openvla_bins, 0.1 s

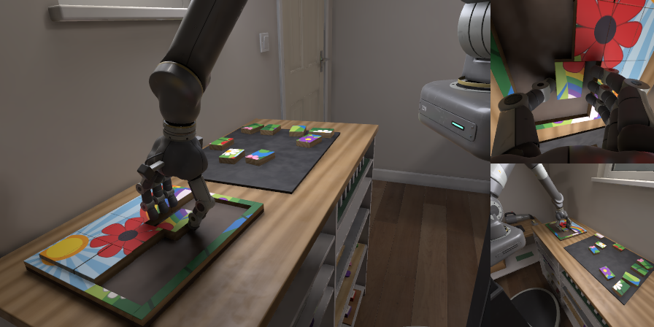R -141 101 707, -11 88 47, -85 -33 41, 59, tips 0 -43 176, 30 40 178, 0 40 179, -30 40 178. Base. Camera 385, -8 -93 -36

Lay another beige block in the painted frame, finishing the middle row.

123 127 131 128 128 128 100 128 128 128 128 128 128 128 128 128 128 128 128 128 128 128
